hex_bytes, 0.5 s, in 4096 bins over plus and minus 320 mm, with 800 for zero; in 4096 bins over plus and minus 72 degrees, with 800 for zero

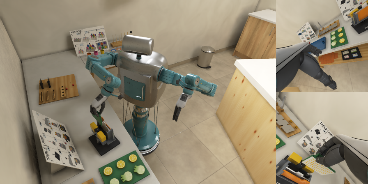R -218 816 731, -9 100 0, -81 -7 -59, 3, tips 15 36 124, 24 53 125, 7 55 125. L 273 827 760, 0 100 0, 50 0 87, 96, tips 15 12 123, 21 -106 124, 4 -106 125. Base. Camera 1129, 2 66 75, 100 -3 0

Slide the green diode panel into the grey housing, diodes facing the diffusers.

8B37B68BF7F68057F5FFF800800800800800800800800800800800800800800800000800800800800800800800800800800800800
